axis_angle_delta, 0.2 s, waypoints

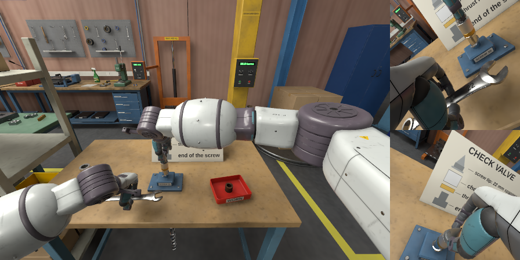R 746 231 161, -1 2 -100, 100 -2 -1, 6, tips 21 40 153, 24 77 154, 9 55 79. L 592 326 52, 1 6 -100, -98 -20 -2, 6, tips 25 -39 132, 26 -77 135, 9 -55 79. Base. Camera 215 12 591, 88 13 -47, 14 -99 0

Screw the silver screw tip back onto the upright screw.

right position: 0.0 0.2 0.0; rotation: -0.07 -0.01 -1.00 13.7; gripper: 0.6; thumb: 0.0 -0.1 0.0; index: 0.0 0.1 0.0; middle: 0.0 0.0 0.0
left position: 0.0 0.0 0.0; rotation: -0.99 -0.01 -0.11 0.1; gripper: 0.0; thumb: 0.1 -1.0 -0.4; index: 0.2 1.0 -0.4; middle: 0.0 0.0 0.0
base: 0.0 0.0 0.0
